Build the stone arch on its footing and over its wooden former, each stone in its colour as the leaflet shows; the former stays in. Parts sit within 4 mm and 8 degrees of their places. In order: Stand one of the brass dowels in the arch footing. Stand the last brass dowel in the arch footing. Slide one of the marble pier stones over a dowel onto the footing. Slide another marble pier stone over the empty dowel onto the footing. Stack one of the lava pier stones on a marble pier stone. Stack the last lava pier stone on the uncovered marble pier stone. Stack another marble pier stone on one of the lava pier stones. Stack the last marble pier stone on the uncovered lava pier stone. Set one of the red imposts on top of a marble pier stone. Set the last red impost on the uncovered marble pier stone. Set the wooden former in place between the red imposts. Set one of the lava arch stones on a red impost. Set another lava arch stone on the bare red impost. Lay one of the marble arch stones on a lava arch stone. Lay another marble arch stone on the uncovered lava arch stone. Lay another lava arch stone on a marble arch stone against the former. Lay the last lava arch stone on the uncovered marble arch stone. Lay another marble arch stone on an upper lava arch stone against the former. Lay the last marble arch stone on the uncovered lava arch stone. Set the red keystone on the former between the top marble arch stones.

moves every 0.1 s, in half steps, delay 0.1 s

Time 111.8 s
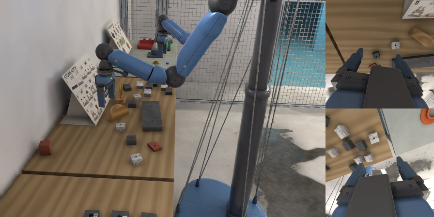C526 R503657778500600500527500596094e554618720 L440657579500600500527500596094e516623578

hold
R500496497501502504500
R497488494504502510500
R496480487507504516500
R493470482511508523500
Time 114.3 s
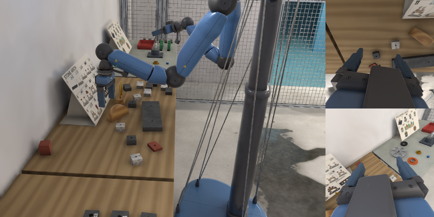C526 R494613754426537556561500580094e591634679 L440656579500600500527500596094e516623578

hold
B502495499
B505484497
B510470495
B514458493
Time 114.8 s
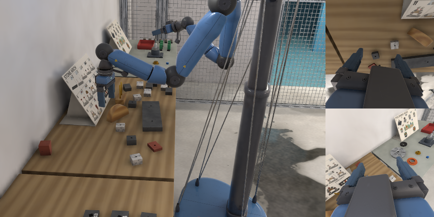C526 R495613756426537557561500579094e591634683 L440657581500600501527499596094e515623582

B517451491
B517450491
B515455492
B511465494
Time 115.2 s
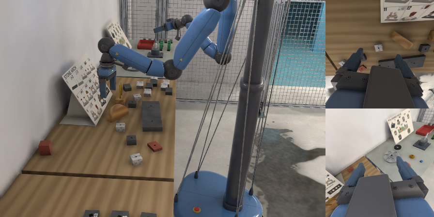C526 R497614783428538558563501578094e591634704 L437656609500600500530500596094e513623605

B507480496
hold
hold
hold
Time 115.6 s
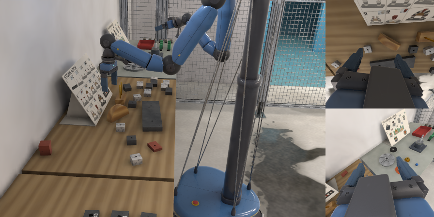C526 R498614795428538559564501577094e592634715 L437656622500600499531501595094e512623617

hold
hold
hold
hold
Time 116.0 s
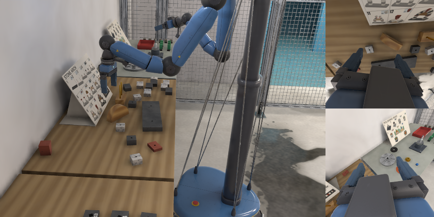C526 R498613792428537559564500577094e592634714 L437657620500600500531500595094e512623616

hold
hold
hold
L499502507501500504460
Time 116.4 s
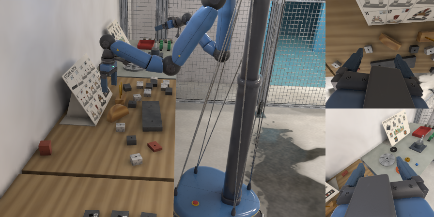C526 R498614793428537559564500577094e592634714 L437656621500600500531500595094e512623617

L500504523500500508460
L506510551499498501460
L510516578500498494500
L510520592500498494460
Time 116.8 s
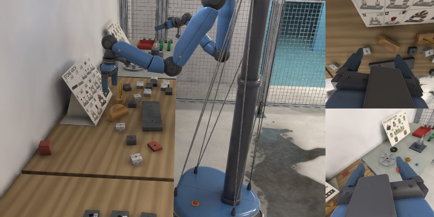C526 R498613793428537559564500577094e592634714 L437658626498600500530501595087e514624618

L510524598500496497460
L509524602500496500472
L509524602
L509524602503498500500
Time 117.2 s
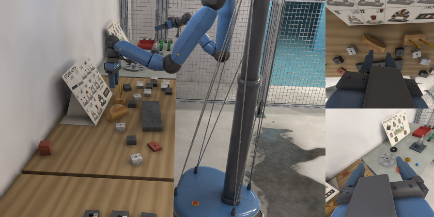C526 R498614793428537559564500577094e592634714 L439663647500600499528501596030e514623626

L509522602503496500500
L509520596
L507520586501498501500
L506516565
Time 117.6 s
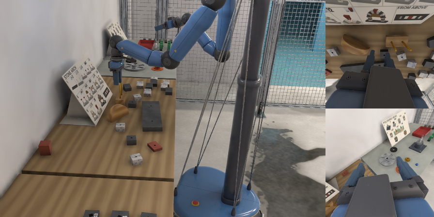C526 R498614793428537559564500577094e592634714 L441668669500600500526500597030e512620635

L504510544
L501504521
hold
hold
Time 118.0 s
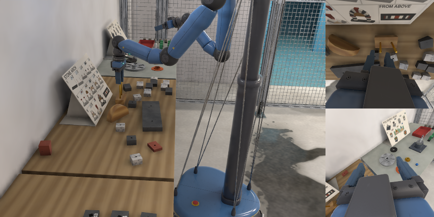C526 R498614793428537559564500577094e592634714 L442671680500600500525500597030e511618640

hold
hold
hold
hold
hold
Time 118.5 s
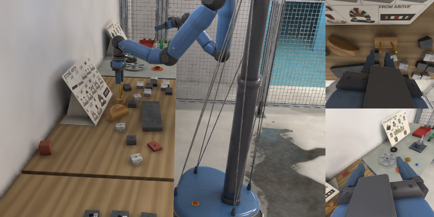C526 R498614793428537559564500577094e592634714 L442671680500600500525500597030e511618640

L501512501499498499500
L500526503
L500540503500498500500
L501550501
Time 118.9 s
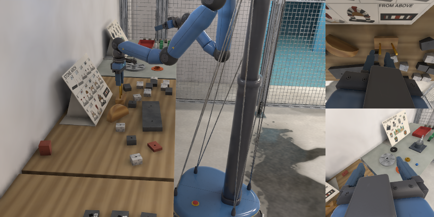C526 R498613793428537559564500577094e592634714 L442675680500600500524500597030e510617640

L503544500
L500532500
L500516500
L500504500
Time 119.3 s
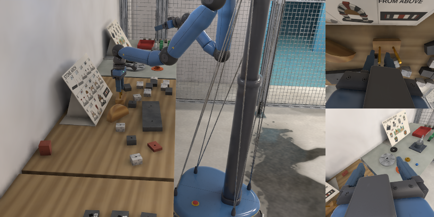C526 R498614793428537559564500577094e592634714 L442684680500600500524500597030e510617640

hold
L500500500500500500470
hold
hold
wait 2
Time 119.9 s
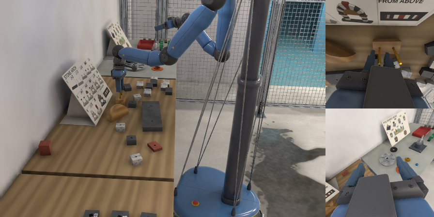C526 R498614793428537559564500577094e592634714 L442684680500600500524500597021e510617640

hold
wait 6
L501498501
hold
hold
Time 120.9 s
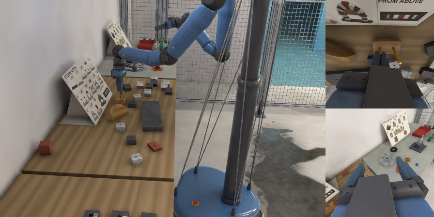C526 R498614793428537559564500577094e592634714 L442684681500600500524500597007e510617641

L500484500
L500466500
L503450500
L508444497
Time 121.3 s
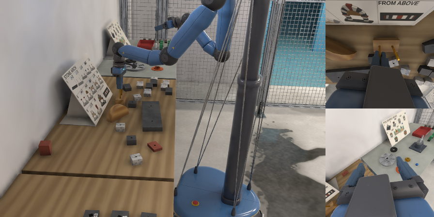C526 R498614793428537559564500577094e592634714 L442679681500600500524500597007e511618640

L537454486500504500500
L566468473499510499500
L585486463499512499500
L592500459500512500500
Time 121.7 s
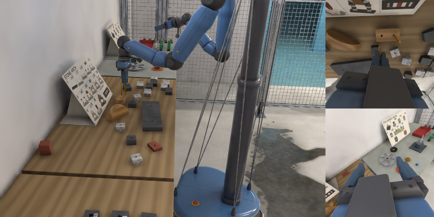C526 R498614793428537559564500577094e592634714 L452670677500600500528500596007e518622637

L595506459500512500500
L595506461499512499500
L588506463499512499500
L576506466499512499500
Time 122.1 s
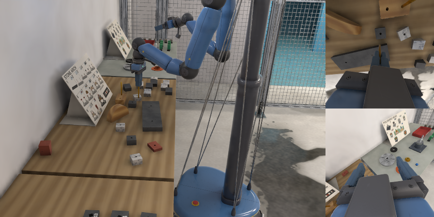C526 R498613793428537559564500577094e592634714 L472671668499600500537500593007e535631627

L564506473499508499500
L552504479500506500500
L540502483501506499500
L527502487
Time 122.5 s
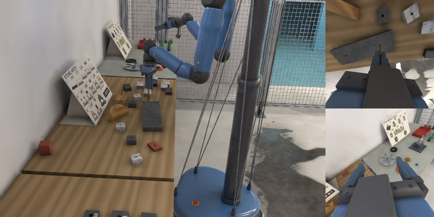C526 R498613793428537559564500577094e592634714 L485671662500600500543500590007e548633619

L514500494499502499500
hold
hold
hold
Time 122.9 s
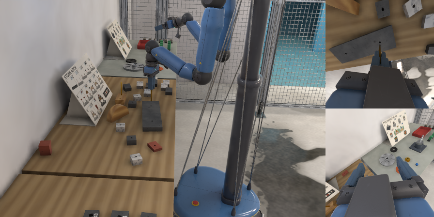C526 R498613793428537559564500577094e592634714 L488672661500600499544500590007e551634617

L500500500
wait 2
L500506500
L500512500
L500516500
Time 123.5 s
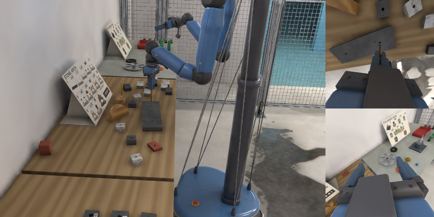C526 R498613793428537559564500577094e592634714 L488672661500600499544500590007e551634617

L500516500
L501514499
L500514497501500501500
L500514500
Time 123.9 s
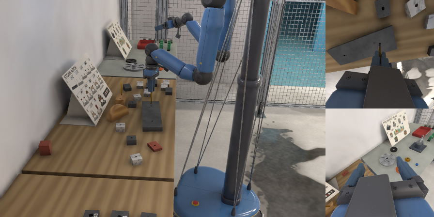C526 R498614793428537559564500577094e592634714 L488676661500600499544500590007e552634617

L500514500
L500514500
L500514500
L500508500
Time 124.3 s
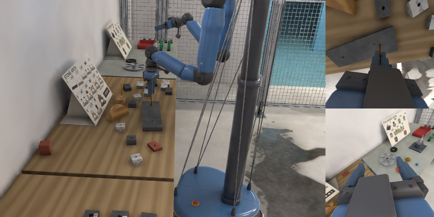C526 R498613793428537559564500577094e592634714 L488679661500600500544500590007e553634616

hold
hold
L500506500
L500512500
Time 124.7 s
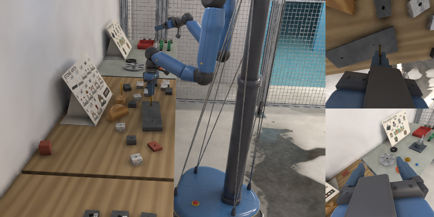C526 R498614793428537559564500577094e592634714 L488680661500600500544500590007e553634616

L500514500
L500512500500500500523
hold
hold
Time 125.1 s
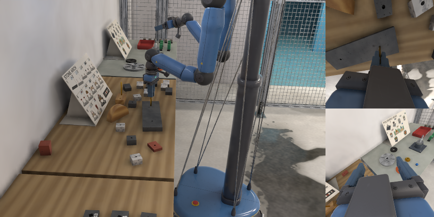C526 R498614793428537559564500577094e592634714 L488683661500600500544500590007e553634616

L500500500
hold
hold
hold
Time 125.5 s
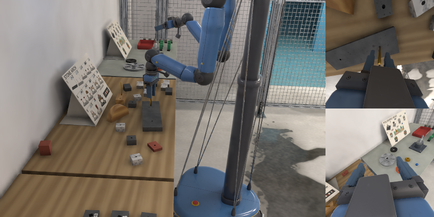C526 R498614793428537559564500577094e592634714 L488683661500600500544500590030e553634616

hold
hold
hold
L500484500
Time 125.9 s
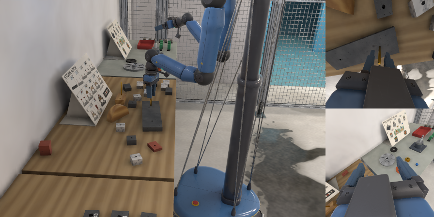C526 R498614793428537559564500577094e592634714 L488683661500600500544500590030e553634616

L496468504
L473462518500496500500
L449464534500492500500
L429474548500490500500
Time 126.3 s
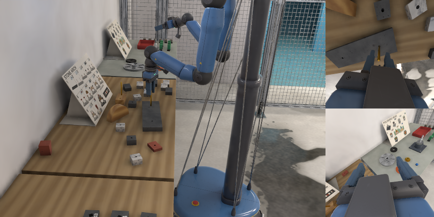C526 R498613793428537559564500577094e592634714 L485678663500600500543500590030e550634618

L418486557500490500500
L415490560500490500500
L417488558500488500500
L418488557500488500500
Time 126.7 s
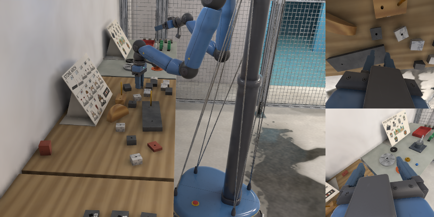C526 R498614793428537559564500577094e592634714 L468674675500600500536500593030e533630630

L421488557501490501500
L425488553501490501500
L432490548501490501500
L446492537501494501500
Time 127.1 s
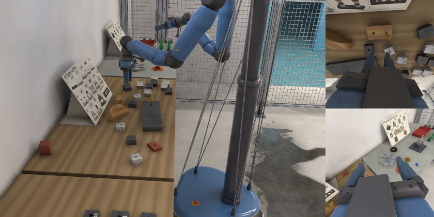C526 R498613793428537559564500577094e592634714 L451672687501600500528500596030e516620642

L465496524501496501500
L483498511
hold
hold
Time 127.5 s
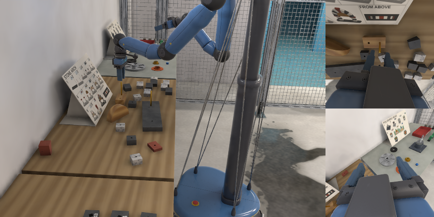C526 R498614793428537559564500577094e592634714 L442671693500600500524500597030e508613647

hold
hold
hold
hold
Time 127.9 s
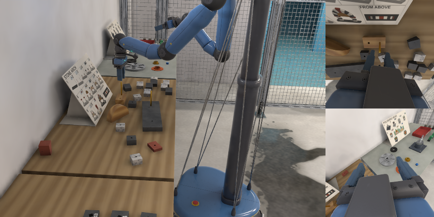C526 R498613793428537559564500577094e592634714 L442671693500600500524500597030e508613647

L500512500
L500528500
L500542500
L500550500
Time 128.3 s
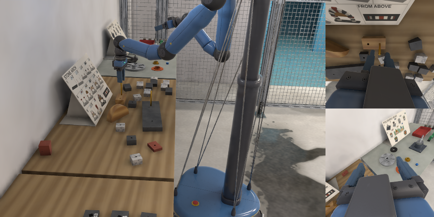C526 R498613793428537559564500577094e592634714 L442675693500600500524500597030e508613647

L500544500
L500532500
L500518500
hold
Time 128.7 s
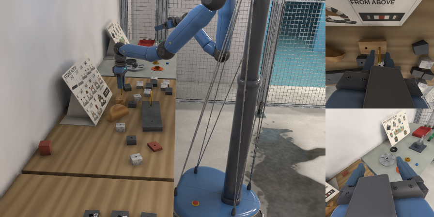C526 R498614793428537559564500577094e592634714 L442684693500600500524500597030e507612648

hold
L501498499499500499470
hold
hold
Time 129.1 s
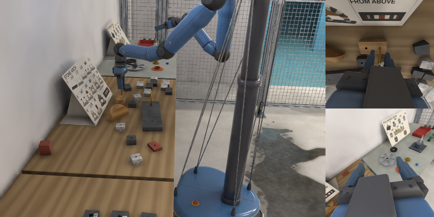C526 R498613793428537559564500577094e592634714 L442684693501600500524500597030e507612648

L500500500
hold
hold
hold
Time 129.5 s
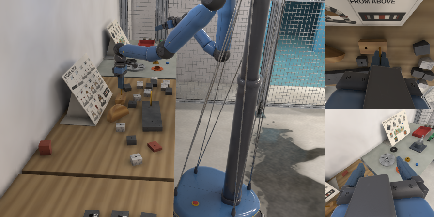C526 R498614793428537559564500577094e592634714 L442684693501600500524500597007e507612648

hold
L500482500
L501464499
L507454490
L515452476
